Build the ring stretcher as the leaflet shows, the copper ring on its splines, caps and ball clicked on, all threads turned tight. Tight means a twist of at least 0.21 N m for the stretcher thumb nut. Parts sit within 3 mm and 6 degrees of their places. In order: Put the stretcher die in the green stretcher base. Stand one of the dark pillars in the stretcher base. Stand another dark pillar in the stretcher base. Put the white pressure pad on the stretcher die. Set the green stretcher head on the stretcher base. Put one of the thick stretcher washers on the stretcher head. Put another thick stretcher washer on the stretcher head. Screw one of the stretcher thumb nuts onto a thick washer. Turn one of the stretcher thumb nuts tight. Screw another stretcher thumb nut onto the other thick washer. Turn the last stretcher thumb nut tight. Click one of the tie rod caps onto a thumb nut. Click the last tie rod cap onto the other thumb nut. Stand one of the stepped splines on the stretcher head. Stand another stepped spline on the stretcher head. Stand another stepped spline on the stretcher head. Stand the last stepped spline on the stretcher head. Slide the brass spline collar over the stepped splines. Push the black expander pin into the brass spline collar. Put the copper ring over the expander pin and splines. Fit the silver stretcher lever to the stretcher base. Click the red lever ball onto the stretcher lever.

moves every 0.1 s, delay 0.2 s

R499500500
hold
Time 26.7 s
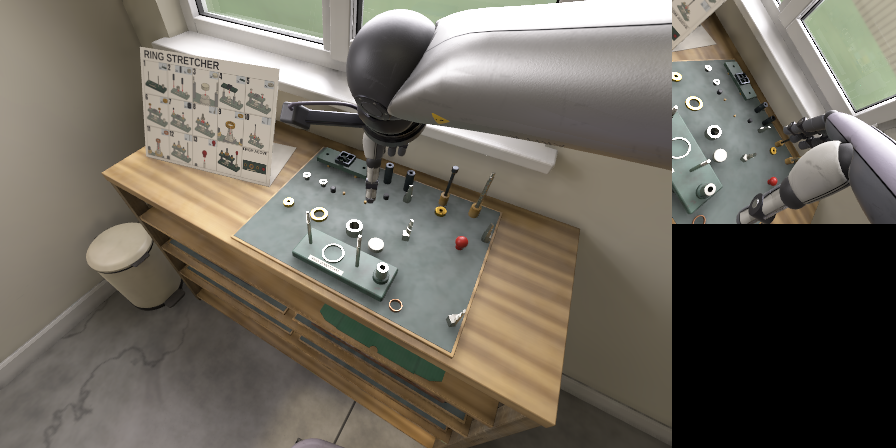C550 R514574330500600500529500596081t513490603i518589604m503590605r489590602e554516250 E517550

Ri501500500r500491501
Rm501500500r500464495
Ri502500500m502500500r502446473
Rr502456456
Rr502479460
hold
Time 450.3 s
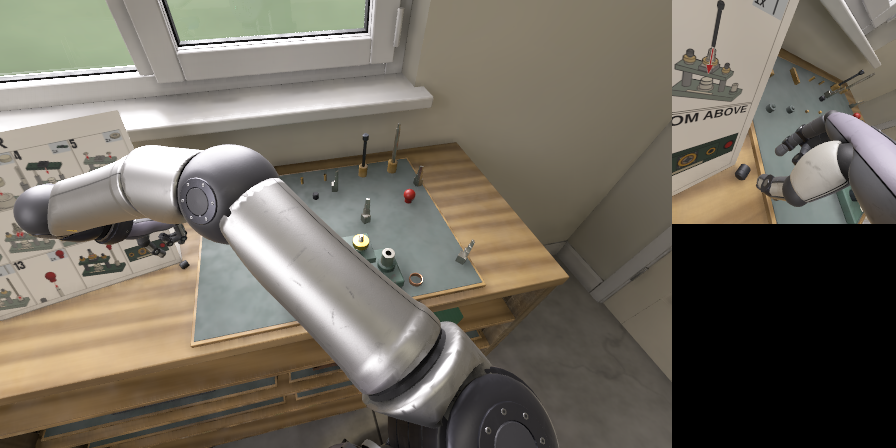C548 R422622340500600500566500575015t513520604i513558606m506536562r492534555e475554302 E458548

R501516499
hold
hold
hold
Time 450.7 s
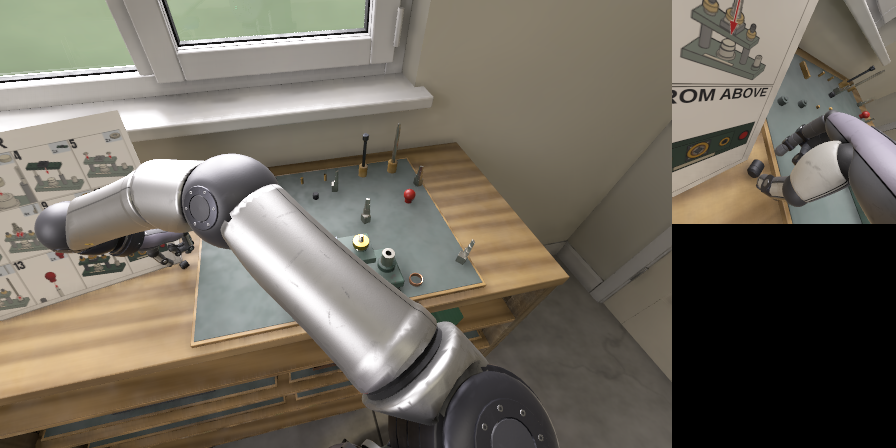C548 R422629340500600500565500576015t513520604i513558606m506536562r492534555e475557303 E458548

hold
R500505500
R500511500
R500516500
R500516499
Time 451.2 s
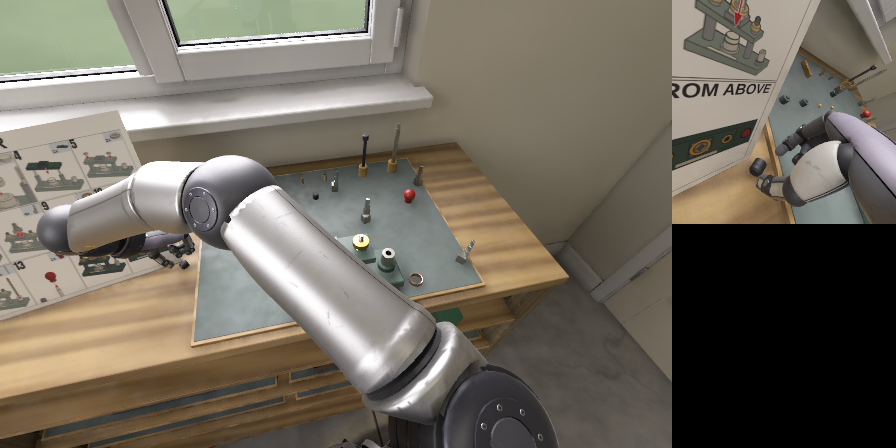C548 R422630340500600500565500576015t513520604i513558606m506536562r492534555e475558303 E458548

R500512499
hold
hold
hold
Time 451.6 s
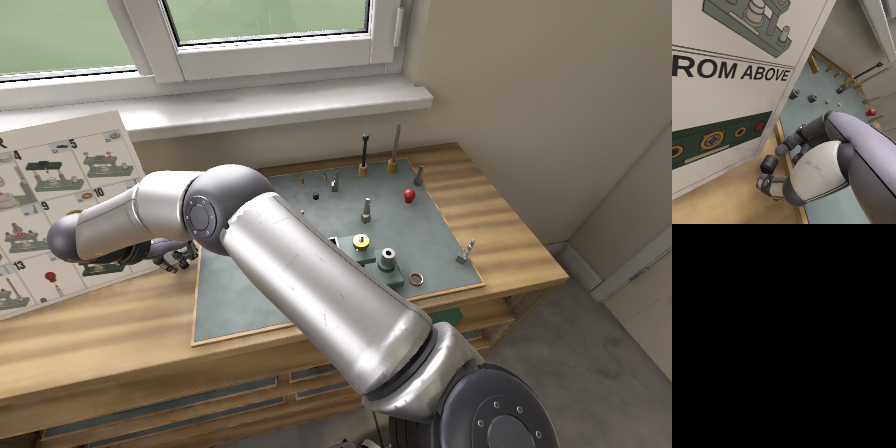C548 R422635340500600500565500576015t513520604i513558606m506536562r492534555e474561303 E458548

hold
Rt500504500i500496500
Rt500505500i500495500
Rt500505500i500495500
Rt500504500i500495500
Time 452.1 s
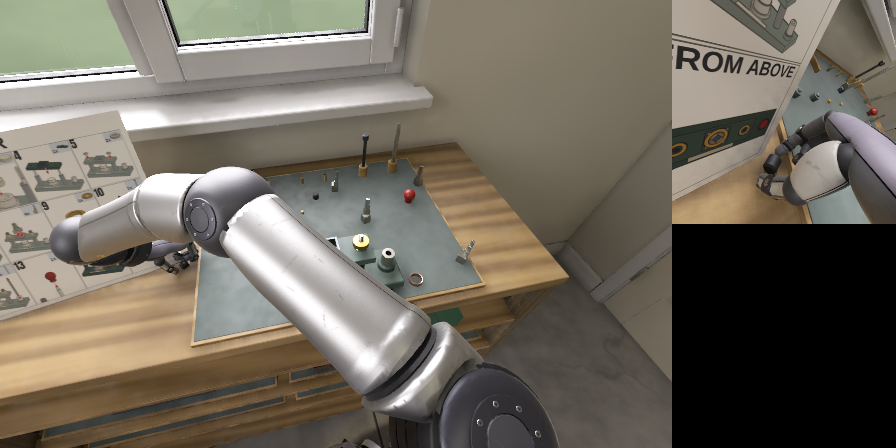C548 R422636340500600500565500576012t513522604i513557606m506536562r492534555e474561303 E458548

Rt500504500i501495500
Rt500504500i501495500
Rt500504500i501494500
Rt500502499i500496498
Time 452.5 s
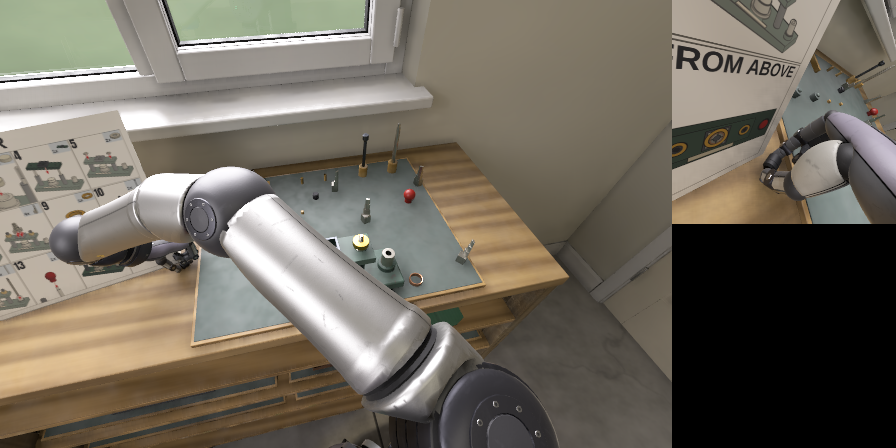C548 R422636340500600500565500576005t513526604i513551606m506536562r492534555e474561303 E458548

Rt501506498i501492497m500500498r500500498
Rt501507498m500500497
Rt501509498i501493498r500500497
Rm500500497
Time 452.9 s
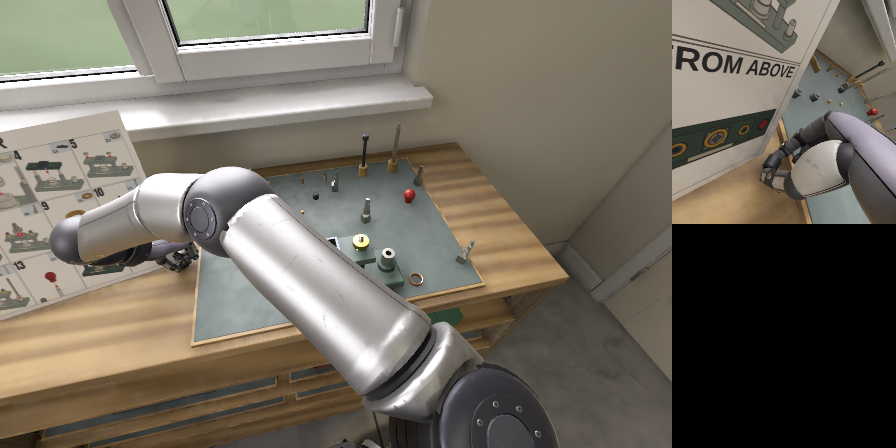C548 R422636340500600500565500576003t513527604i513549605m506537561r492534554e474561303 E458548

Rm500500497r500500498
Ri501492498r500500498
hold
Rt500507498m500500497r500500498
hold
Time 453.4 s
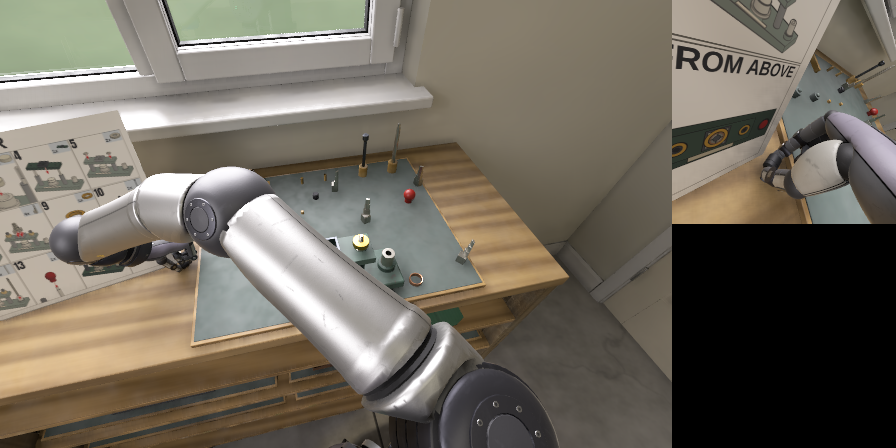C548 R422636340500600500565500576003t513528605i513549606m506537557r492534551e474561303 E458548

hold
R501498499m500501499r500501499
R501494499
R501488499
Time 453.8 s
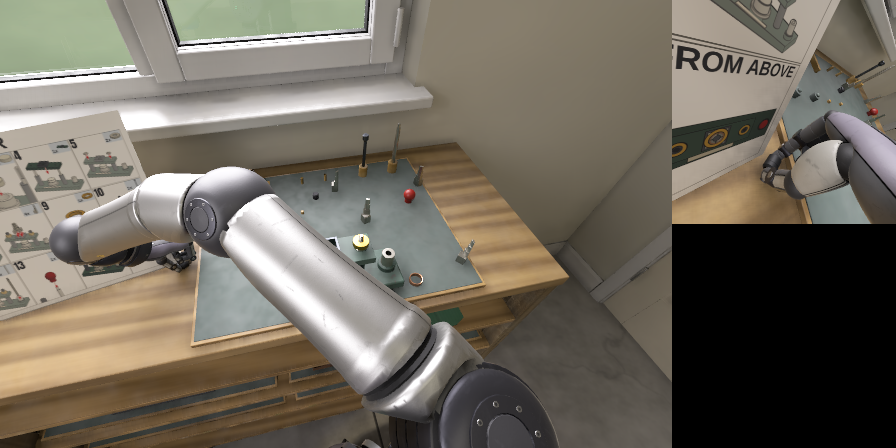C548 R422636340500600500565500576003t512527605i513549606m506537555r492534549e474561303 E458548

R500484499
R500483499
R500487499
hold
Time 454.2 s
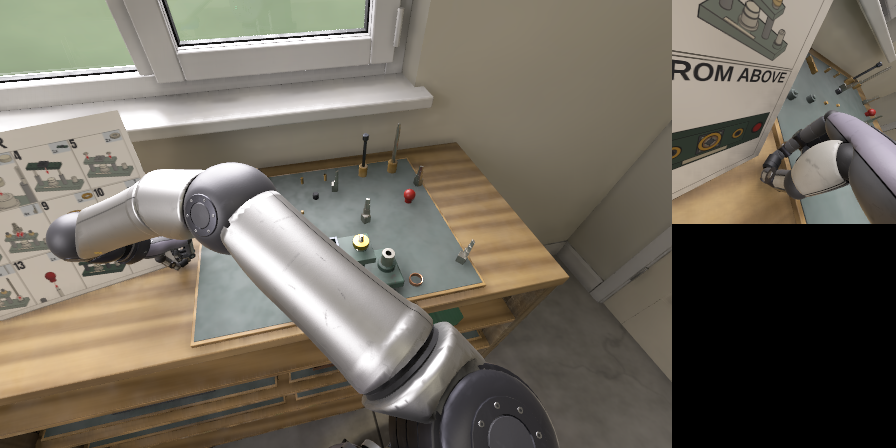C548 R422633340500600500565500576003t512527605i513549606m506538554r492535549e474560303 E458548

hold
hold
hold
hold
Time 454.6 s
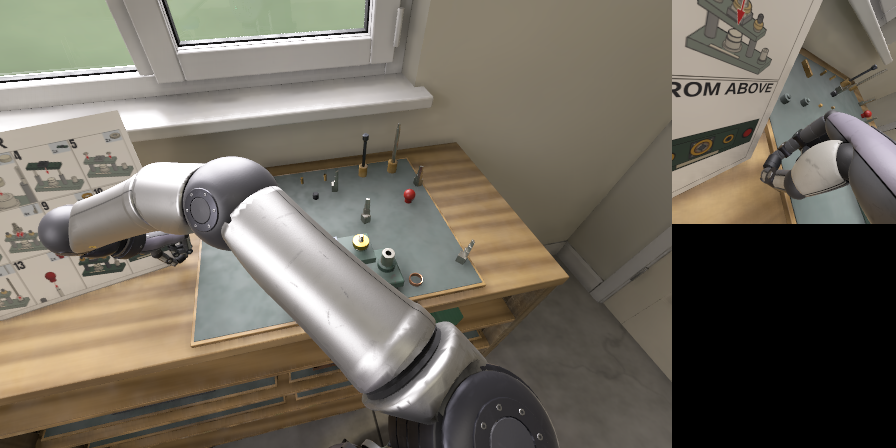C548 R422630340500600500565500576003t512527605i513549606m506538554r492535549e475558303 E458548

R508496496
R515494493
R525492490
R532493487
R536495486
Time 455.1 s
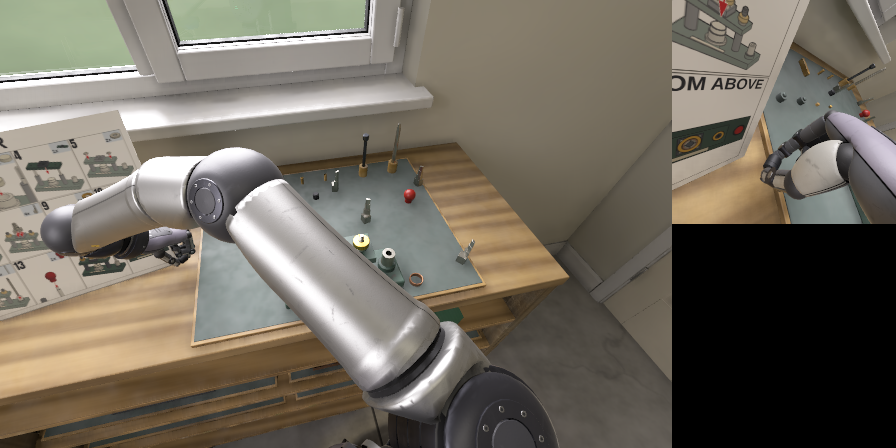C548 R426629339500600500565500576003t512527605i513549606m506538554r492535549e478554304 E458548

R538496484e526471504
R539498484499500500500
R538500484
R537503484t502508498i501493498r500501499
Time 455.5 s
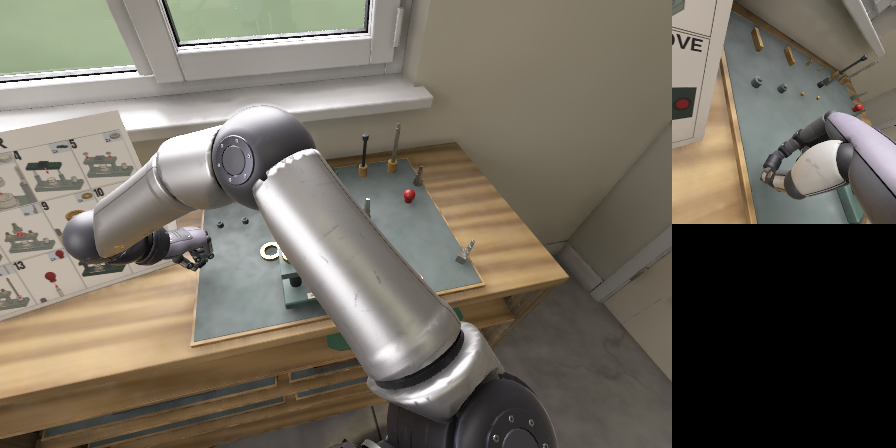C548 R435628335500600501565500576003t512527605i513549606m506538554r492535549e484547306 E458548

R535507486
R528510488
R520512491
R511511495
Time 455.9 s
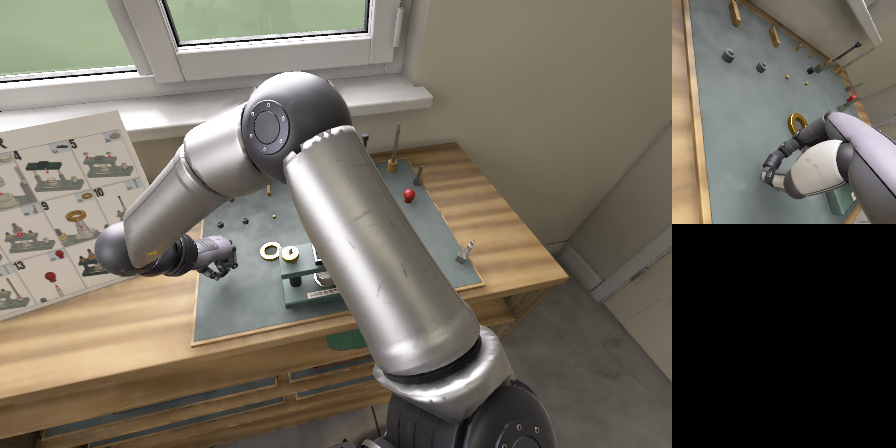C548 R447629331500600500565500576003t513527605i513549606m506538554r492536548e491541307 E458548

R505508497
hold
hold
R500500499
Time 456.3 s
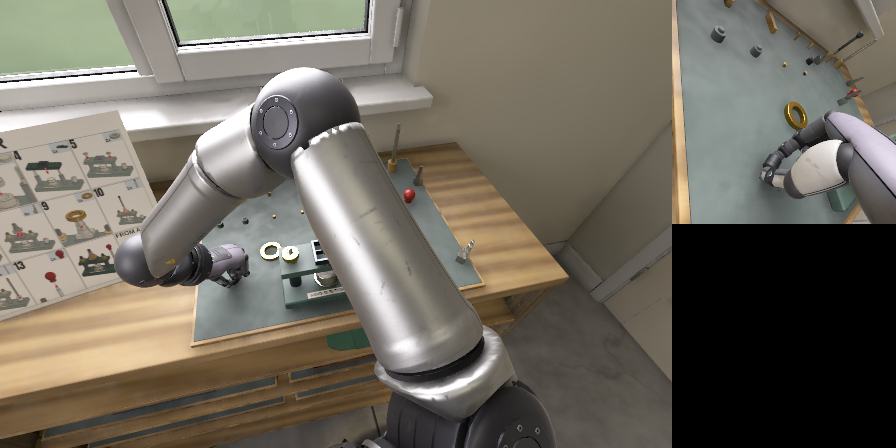C548 R451633329500600500565500576003t513527605i513549606m506538554r492536548e493540308 E458548

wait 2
Rt500504499i500496499
Rt500499500i500499500
Rt500498500i500501500
Rt500497500i500503500
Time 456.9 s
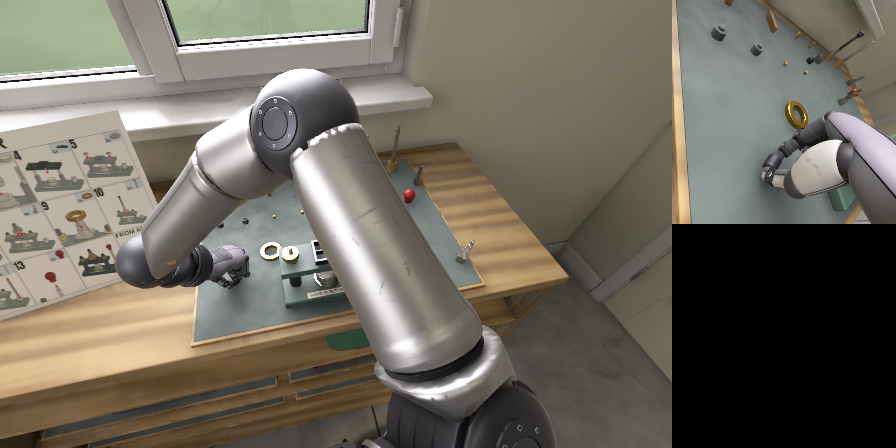C548 R451633329500600500565500576004t513527605i513549606m506538554r492536548e493541308 E458548

Rt500497500i499504500
Rt500493500i499510500m500500502r500499502
Rt500495500m500499503r500499504
Ri500506499r500498505
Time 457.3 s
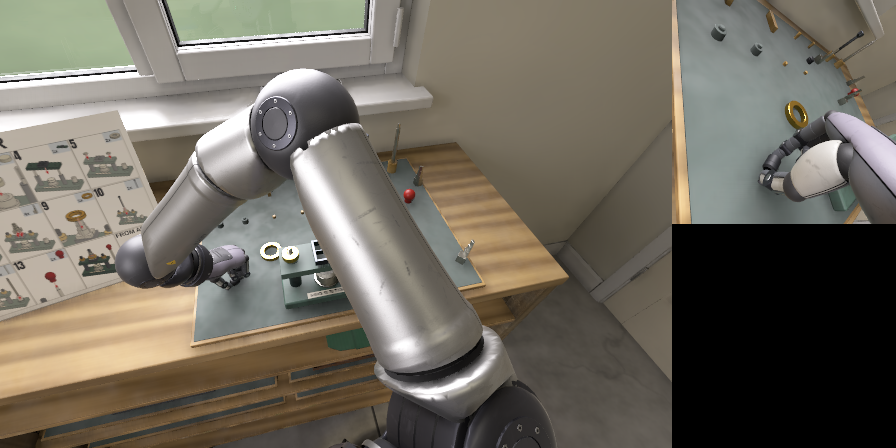C548 R451633329500600500565500576009t513524605i513552606m506538554r492536548e493541308 E458548

Ri500502499m500498504r500499505
hold
Rm500500504r500500502
Rm500500502
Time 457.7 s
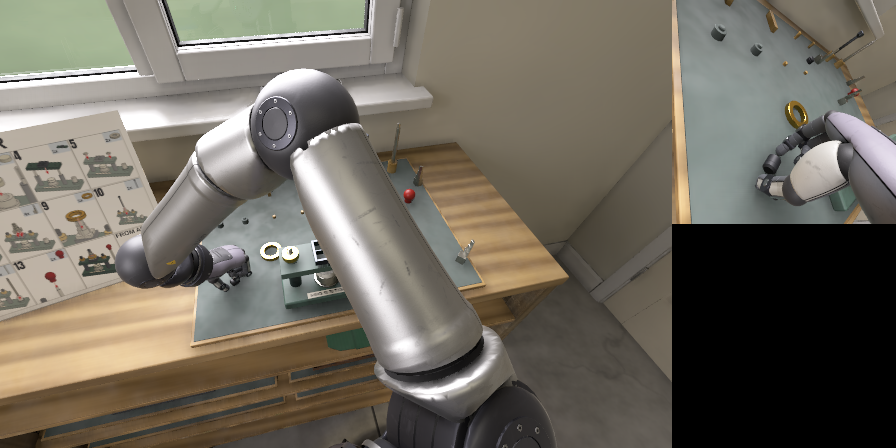C548 R451633329500600500565500576016t513519605i512559605m506536559r492534554e493541308 E458548

Ri500499500r500500501
Rm499501501
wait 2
R500495499m500500501
R500487499
R500482499500498499500
R500482499499494498500
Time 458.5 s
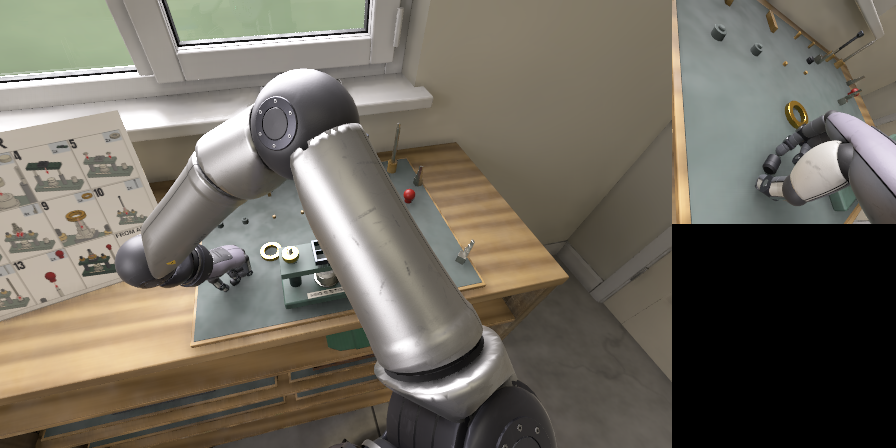C548 R451633329500600500565500576016t513519605i513559605m505536562r492534555e493541308 E458548

R500487499497488496500
R499491500495482493500
R498494500495477491500
R498495500494474489500
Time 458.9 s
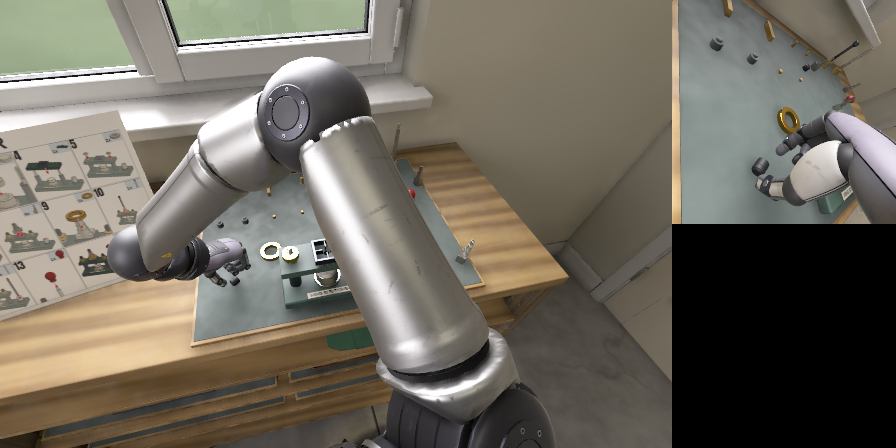C548 R451628329502600499561500579016t513519605i513559605m505536562r492534555e495538307 E458548

R497496499495472488500
R498497499496471487500
R498497498497470487500
R498498498498470486500
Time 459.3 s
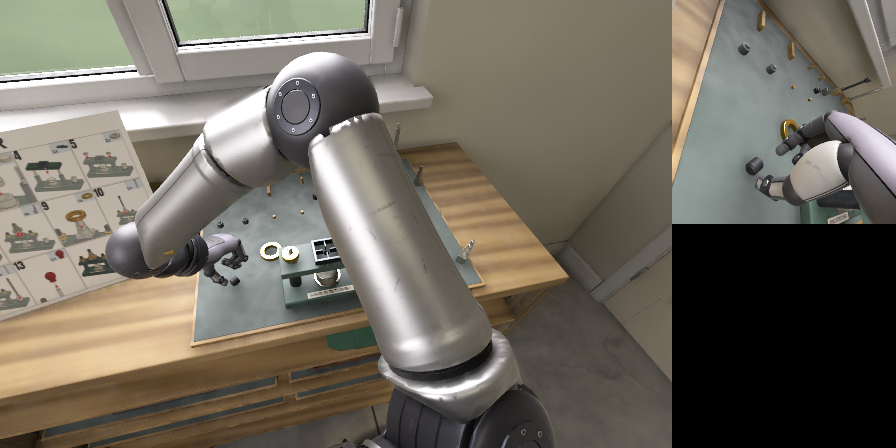C548 R451626329513599494538500592016t513519605i513559605m505536562r492534555e497538308 E458548

R498498498499471486500
R498499498500471486500
R498500497501471486500
R498500497502470486500
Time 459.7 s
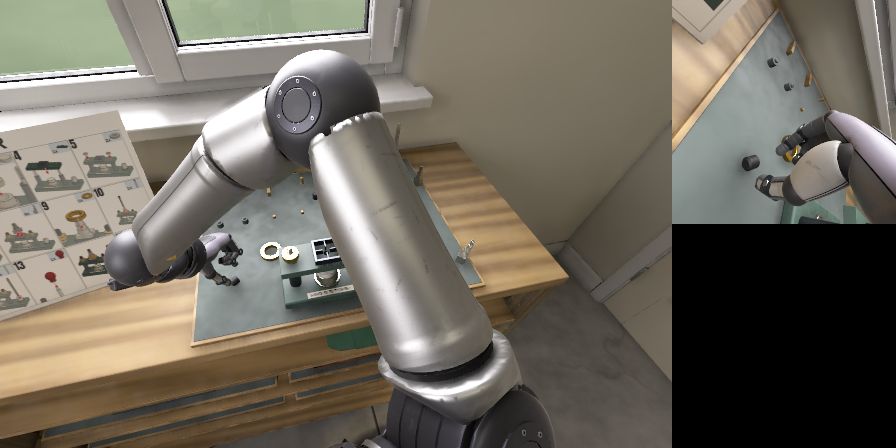C548 R450626329529596498506500600016t513519605i513559605m505536562r492534555e496537307 E458548

R498500497503470487500
R499501497504471487500
R499501496505471487500
R499501496506471488500
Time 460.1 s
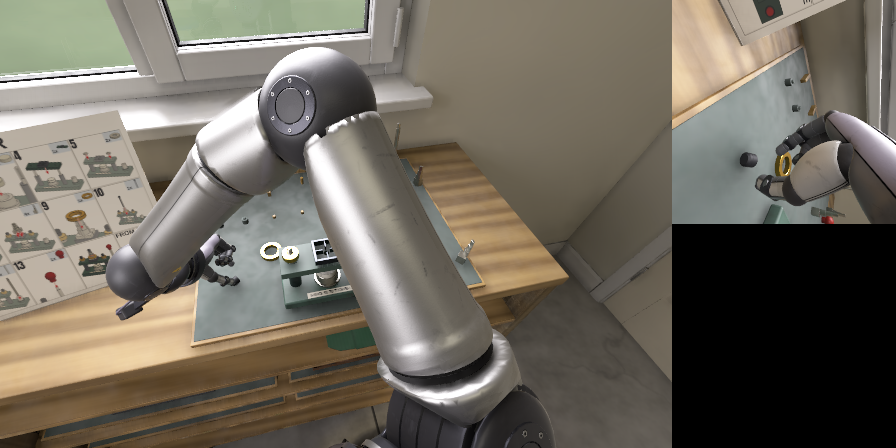C548 R450626329542590512474500597016t513519605i513559605m505536562r492534555e496536306 E458548

R499502496507471488500
R500502496508471489500
R500503496508474491500
R500504497507479493500
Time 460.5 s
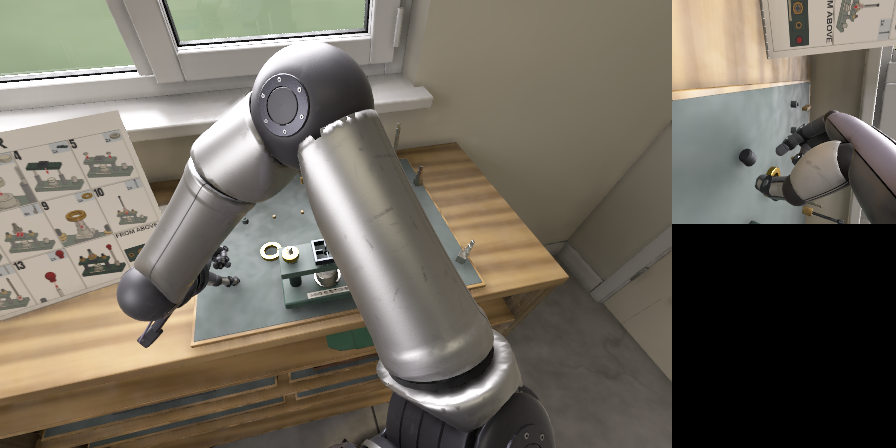C548 R450626329547583531445500584016t513519605i513559605m505536562r492534555e495534304 E458548

R500503497505485495500
hold
hold
R500500499
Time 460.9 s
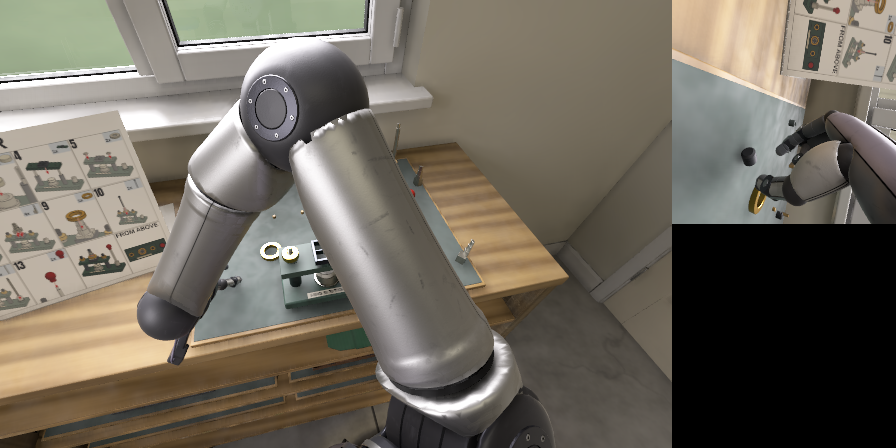C548 R450627328544575549426500567016t513519605i513559605m505536562r492534555e493533301 E458548

hold
hold
R499506500
R499513500
R499518501
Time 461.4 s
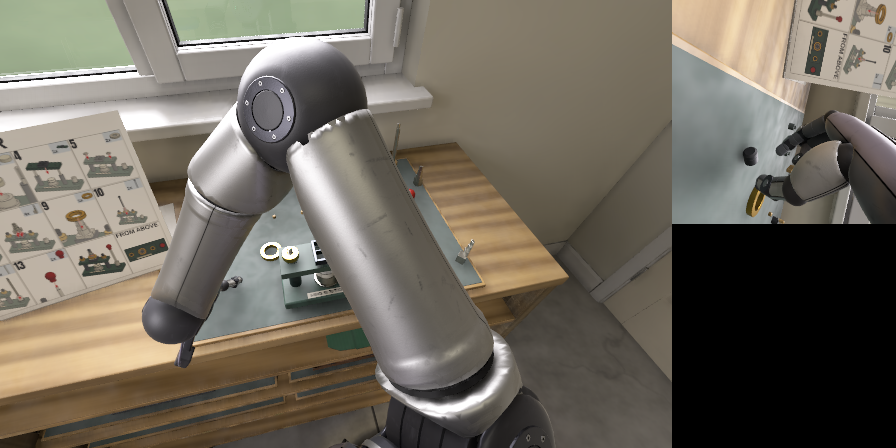C548 R450627328543574551424500565016t513519605i513559605m505536562r492534555e493533301 E458548

R499519501
R500514500
R500508499
hold
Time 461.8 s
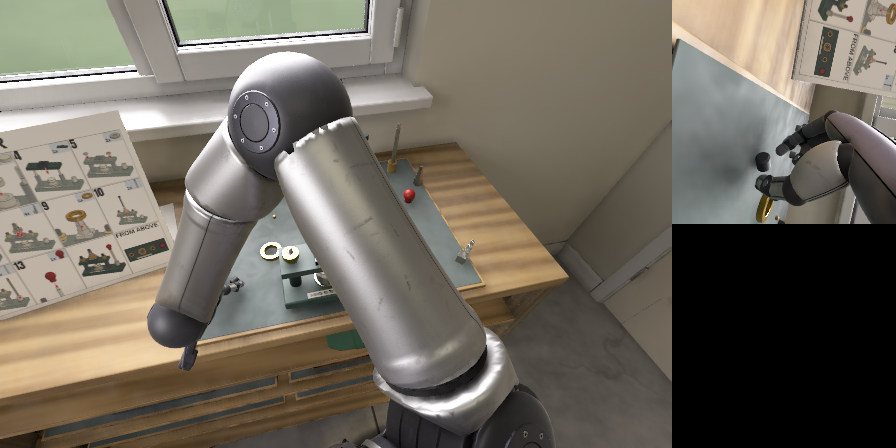C548 R450632329543574551424500565016t513519605i513559605m505536562r492534555e490536302 E458548

hold
hold
Rt500505500i500496500
Rt500506500
Ri500495500
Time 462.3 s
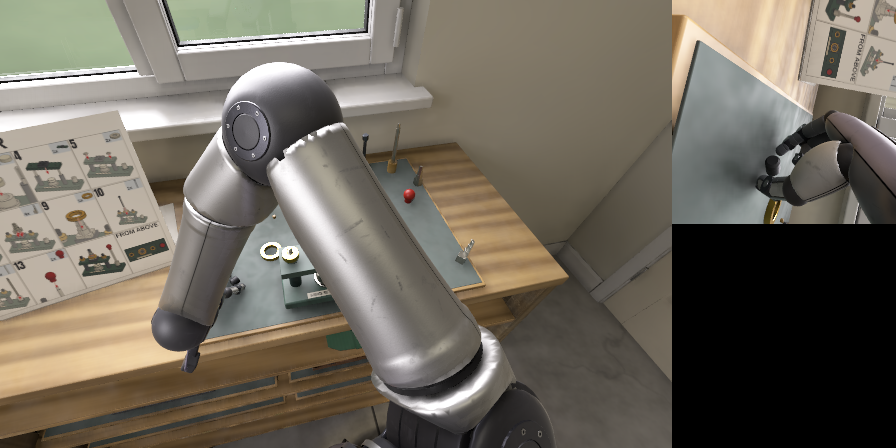C548 R450634329543574551424500565016t512519605i513559605m505536562r492534555e489537303 E458548

Rt500506500i500495500
Rt501506500i501495500
Rt501506500i501495500
Rt501506499i501495500
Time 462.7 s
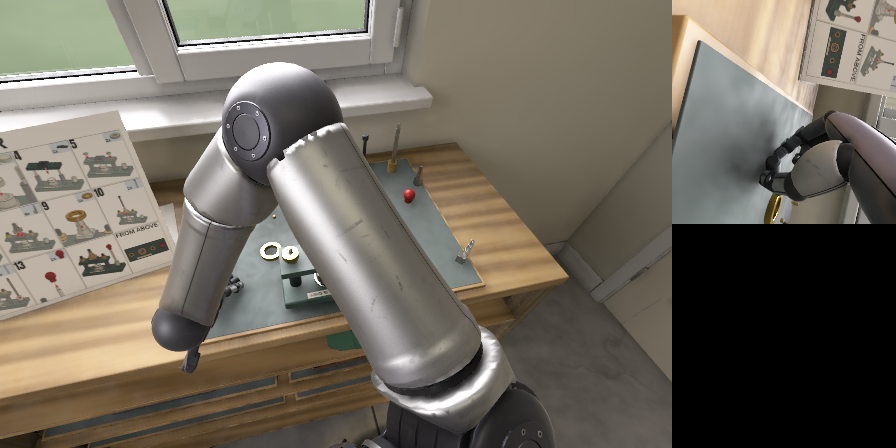C548 R450634329543574551424500565007t512525605i513553605m505536562r492534555e489537303 E458548

Rt501503499i500497499
Rt501507498i501493498m500500498r500500499
Rt501508497i501492497m500500497r500500497
Rt500506498i501493498
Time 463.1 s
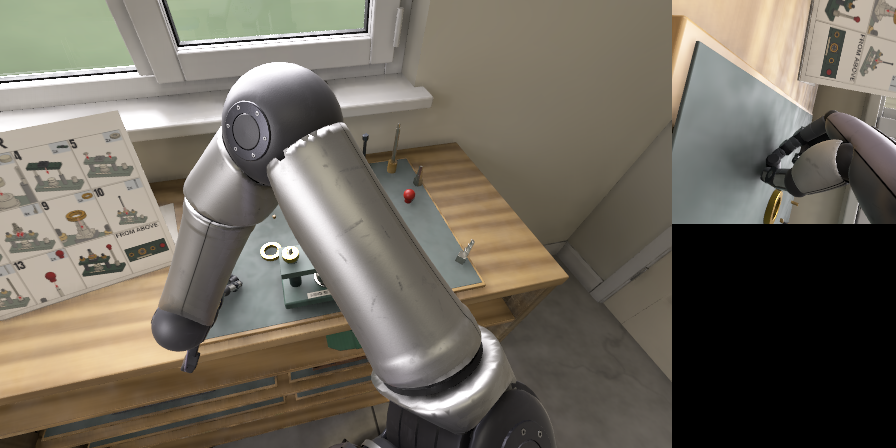C548 R450634329543574551424500565004t512528605i513552606m505536562r492534555e489537303 E458548

Rt500506498m500500497
Rt500505499i501495499m500500497r500500498
hold
Rr500501498
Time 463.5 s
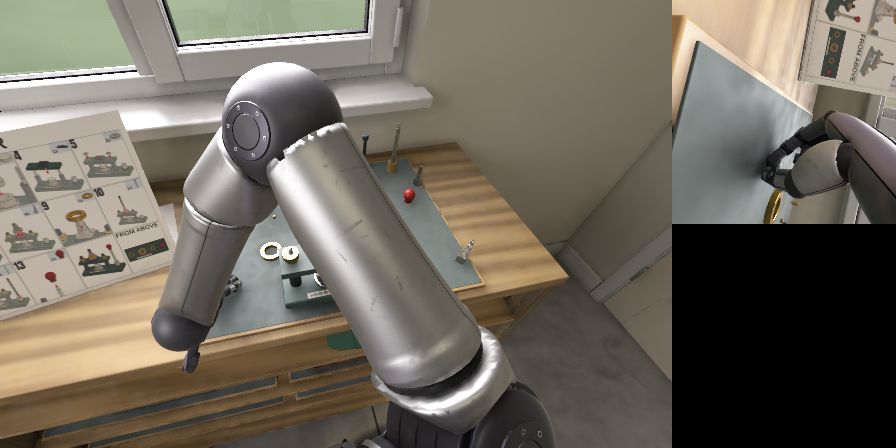C548 R450634329543574551424500565003t512529604i513552606m505537559r492534553e489537302 E458548

Rr500501499
hold
Rt501506498i501493498
Rt501507498m500500499r500500499
Ri501491497m500501498
R500499500t500505499i501494498
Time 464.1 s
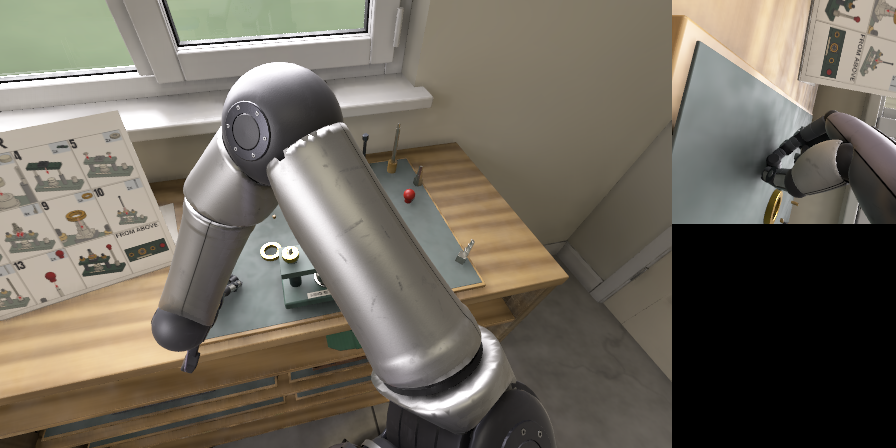C548 R450634329543574551424500565003t512529605i513552606m505537557r492535550e489537303 E458548

R500495500m500501500
R500490499m500500501r500500501
R500485499
R500485499
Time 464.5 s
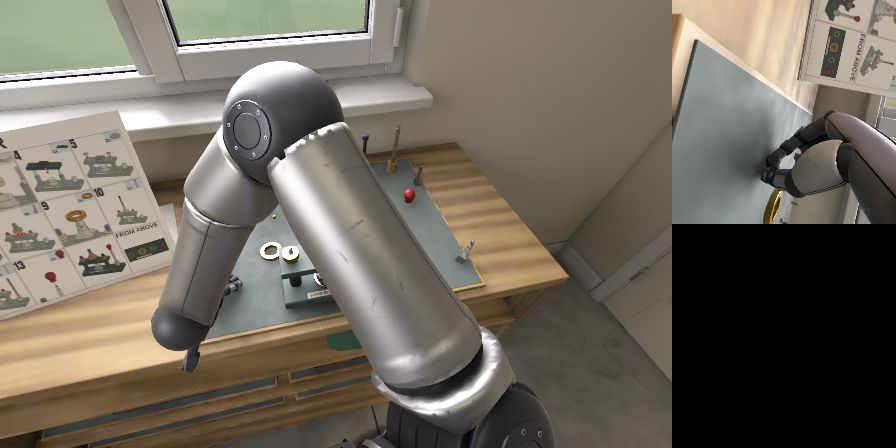C548 R450633329543574551424500565004t512528605i513551605m505538556r492535550e489537302 E458548

R500489499
hold
hold
hold
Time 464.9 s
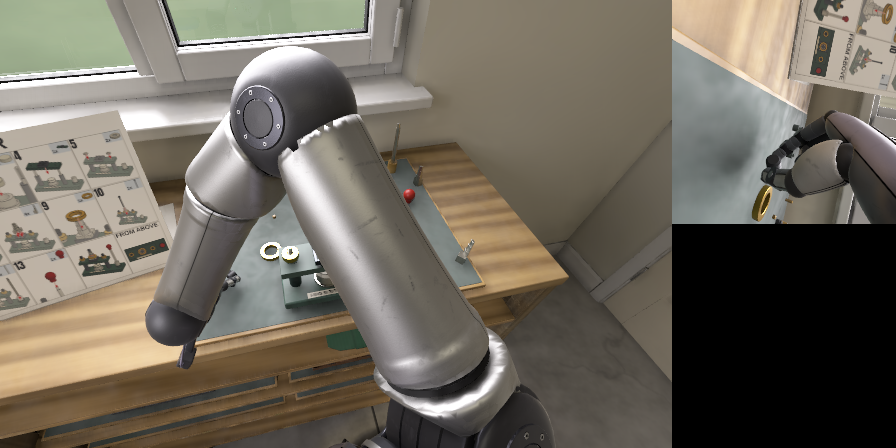C548 R450629329543574551424500565004t512528605i513551605m505537557r492535551e492535302 E458548

hold
R501488500499502501500
R502477500498505502500
R505467500495511505500
R507463500492517508500
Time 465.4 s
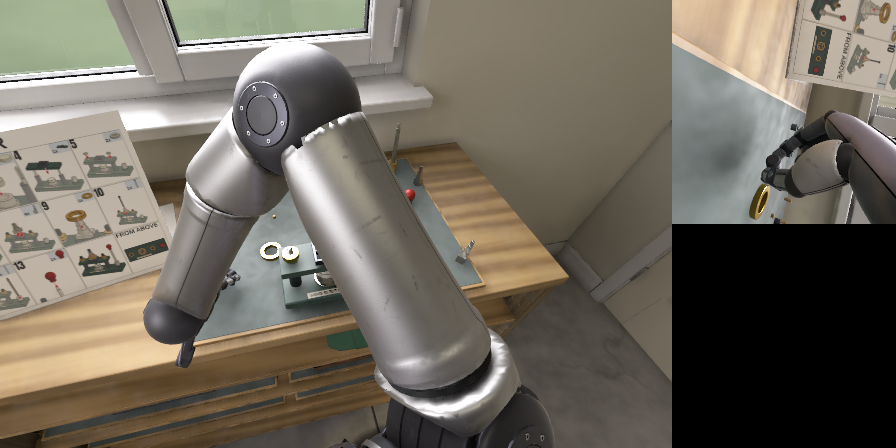C548 R450628329544575550425500566004t512528605i513551605m505537557r492535551e492534301 E458548

R510464501490523511500
R512467501489527514500
R513472501489529516500
R514476500490530517500
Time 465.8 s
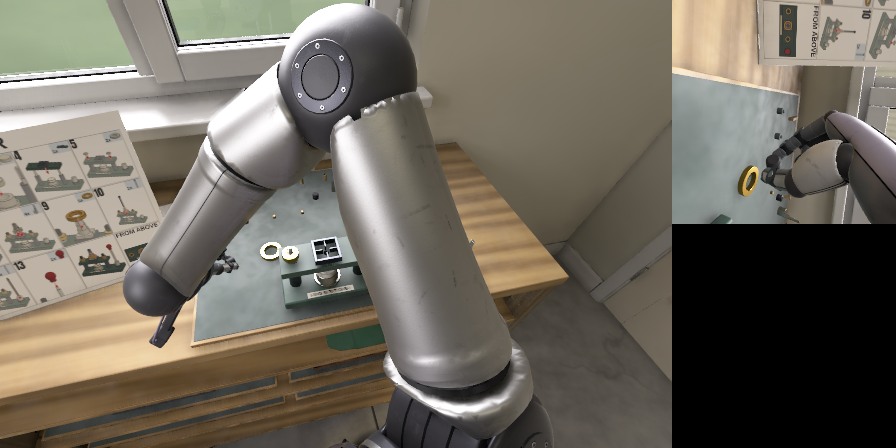C548 R452617329544582536438500578004t512528605i513551605m505537557r492535551e501528301 E458548

R515479500492531518500
R515481500493531519500
R516483500495532520500
R516485499496532520500
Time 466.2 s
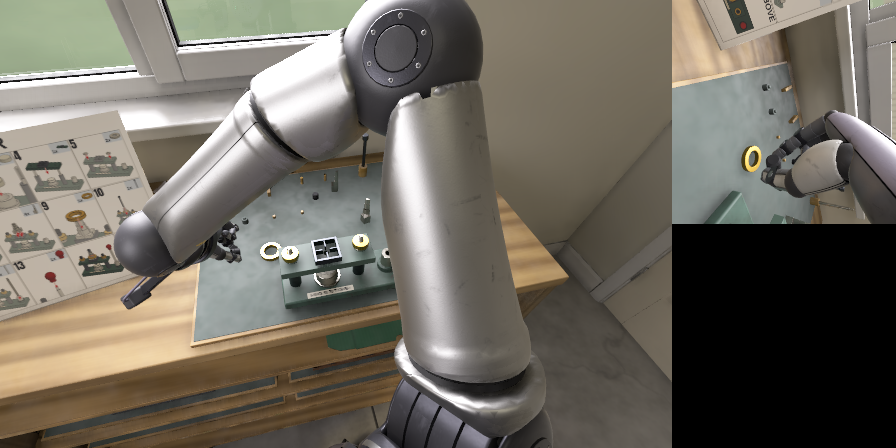C548 R457610328535593513466500594004t512528605i513551605m505537557r492535551e511526302 E458548

R517487499498532521500
R517488499500532521500
R517489498502532521500
R516490497504532520500
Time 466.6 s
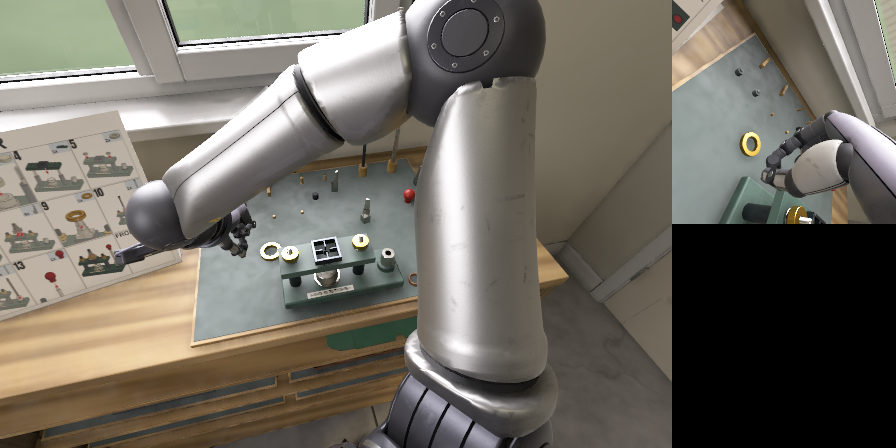C548 R461606328515599500501500600004t512528605i513551605m505537557r492535551e519525302 E458548

R516491497506532520500
R516492497508532519500e518501500
R516493496509532519500e519508509
R516493496511532518500e516513514
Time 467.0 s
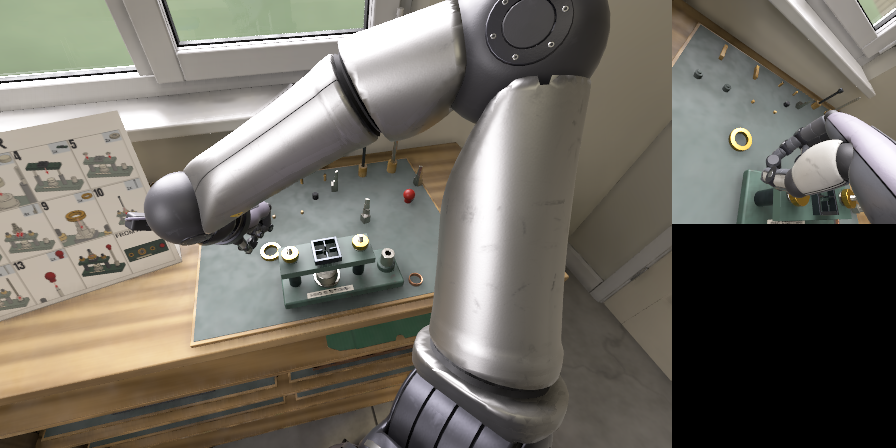C548 R466602328491599504539500592004t512528605i513551605m505537557r492535551e527523300 E458548

R516494496513532517500e510510512
R515494495514532516500e501503504
R514495495516532515500
R513496495517533514500
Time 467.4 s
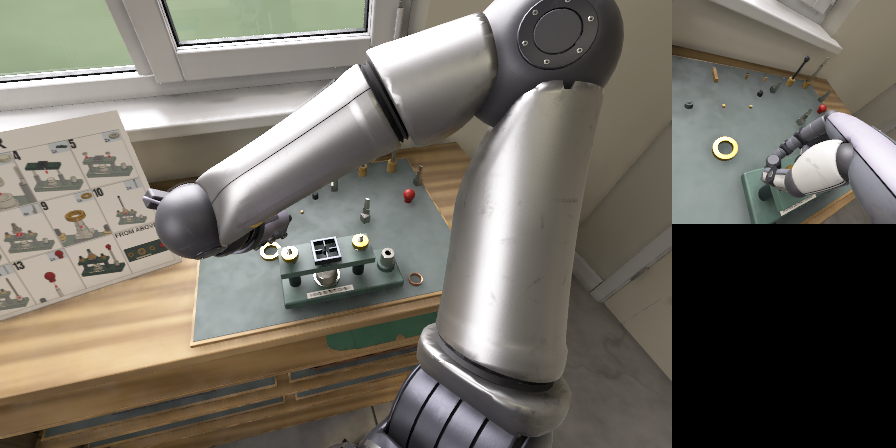C548 R470600327477595520565500576004t512528605i513551605m505537557r492535551e531526303 E458548

R513497495518533512500
R513498495519533511500
R512498495519531509500
R511499495519530507500t502507498
